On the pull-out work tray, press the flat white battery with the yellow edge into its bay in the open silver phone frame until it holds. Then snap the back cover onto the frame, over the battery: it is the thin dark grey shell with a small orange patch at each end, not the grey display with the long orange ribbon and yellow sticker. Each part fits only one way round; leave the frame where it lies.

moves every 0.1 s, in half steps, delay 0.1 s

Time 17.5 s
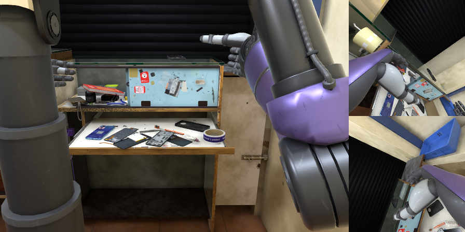C518 R547510511439498579575531558149t527495718i537669720m507670719r478671713l452670686e550538315 L389534515595515527527497404146t527506717i538335719m507331719r478329713l452330685e289541347

R471516497489494486500t500513500i500489500m500488500r500488500l500488505 L508538450501482516500t500487500i499514500m500513500r500512500l500512505e592524430
R465522498485494482500t500513500i500490500m500488500r500488500l500487504 L510536452497480519500t500487500i500514500m500512500r500512500l499513504e600520432
R459526497483492481500t500512500i500490500m500488500r500488500l500488502 L508532454495480521500t500488500i500514500m500512500r500512500l499512502e609514439
R457524497484492478500t500512500i500489500m500488500r500488500l500489500 L507530456493480521500t500488500i500513500m500512500r500512500l500512500e617510446
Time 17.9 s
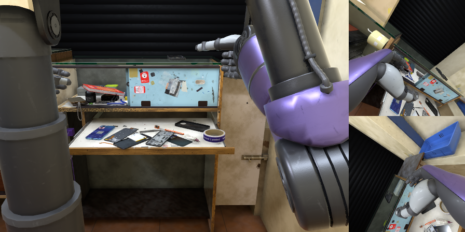C518 R540515511437513577577528558122t527509718i537657720m507656719r478657713l452655691e550539317 L389541508588527540542500409116t527491718i537351719m507346719r478343713l452347692e307544331

R457528497484492478500t500511500i500489500m500488500r500488500l500489500 L507528460493480519500t500489500i500506500m500512500r500512500e612504455
R455530499483490481500t500510500i500489500m500488500r500488500l499489500 L510530462493480519500t500489500i500504500m500505500r500511500l500502499e611498461
R453528500483490481500t500510500i500489500m500488500r500488500l500488500 L508526466493480519500t500497500m500505500r500505500l500503500e599494471
R453528500482490479500t500510500i500488500m500488500r500488500l500489500 L509522470492484515500t500497500m500503500r500504500e573494486
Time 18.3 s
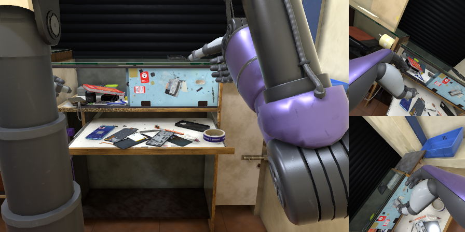C518 R529524510438535570578523558090t527524718i536641720m507639719r478639713l452638691e549543325 L387548500571545555559504420091t527477718i537362719m507358719r478359713l452355691e341541312

R453530498482488479500t500509500i500488500m500488500r500488500l500488500 L510516476494490511500t500499500m500501500l500502500e544500499
R451530498483488481500t500509500i500487500m500488500r500488500l500490500 L507514483495496507500t500491500i500505500m500501500e518506511
R451534500483488481500t500509500i500487500m500489500r500489500l500495500 L506512489497498505500t500499500i500501500e501512520
R449532500482488479500t500510500i500494500m500495500r500495500l500497500 Lt500492499i500504500m500504500e490514526
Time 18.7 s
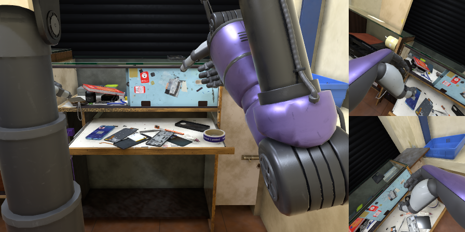C518 R520531509441552562579518559066t527534718i536626720m507625719r478625713l452625691e550545332 L388551498564551558565505424084t527473718i537364719m507360719r478361713l452357691e350539307

R449534500482490479500t499500500m500499500r500497500 Lt500502500i500497500m500501500
R449534500483490481500t500511498i500492498m500496499l500499500 L503500495
R447536501483488481500t500504500i500497500m500498500
R447538501481488481500
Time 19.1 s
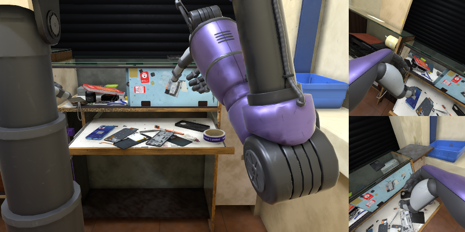C518 R510540509449568552579513561049t526543717i536618719m507620719r478621713l452624691e548549344 L388551497564551558565505424085t526473718i537362719m507362719r478361713l452357691e350538307

R447538501481488481500t500505500i500498500m500498500e496516596
R445540501481488481500t500500501i500501500m499500500e498512596
R445542501481488481500t500499500m500501500e507506598
R444542503481488481500m500501500e498506598
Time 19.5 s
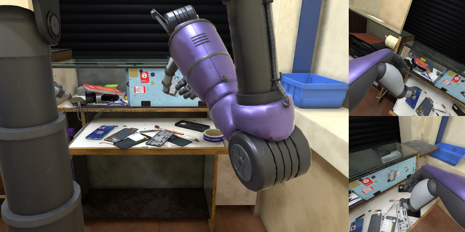C518 R498552508460584537577508564047t526545718i536619719m507619719r478620713l452624691e546552362 L388551497564551558565505424085t526474718i537362719m507362719r478361713l452357691e349538307

R444544503481490483500t500499500e481506589
R441548502481490483500e474504584
R441550500481488483500e496498596
R441552500481488481500e498494598
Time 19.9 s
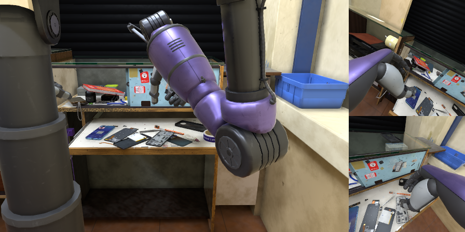C518 R487561508471592525575505566049t526544718i536619719m507619719r478620713l452624691e542553374 L388551497564551558565505424085t526474718i537362719m507362719r478361713l452357691e349538307

R443554501481490483500e476494583
R440556502481490485500e456496566
R441560500484490487500e451498555
R445560499485492486500e453498547
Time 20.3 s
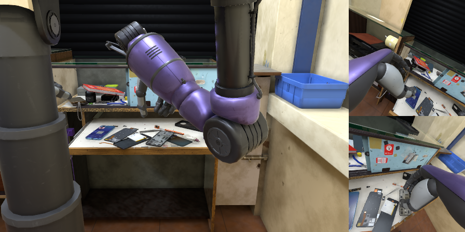C518 R474576507487599510571502570049t526544718i536619719m507619719r478620713l452624691e534552391 L388551497564551558565505424085t526474718i537362719m507362719r478361713l452357691e349538307

R449558499488494490500e458498538
R457552499493494493500
R467544497495496497500
R475536498498498500500
